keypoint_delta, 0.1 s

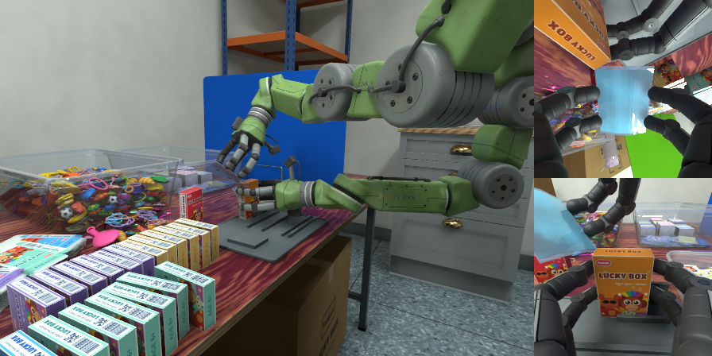R -40 208 800, -86 14 48, 49 -2 87, 58, tips 18 -37 146, 18 38 147, -18 37 147, -18 -37 147. L -91 144 747, -43 77 -46, 47 -25 -85, 49, tips 18 33 133, 18 -32 131, -18 -31 130, -18 32 132. Base. Camera 269, 0 20 98, 100 -1 0

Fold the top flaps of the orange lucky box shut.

R500500500507500513493500487t500503499i500494499m500495500r500506499 L499500501492503512506496487t500496499i500506498m500506499r500493498 B500500500
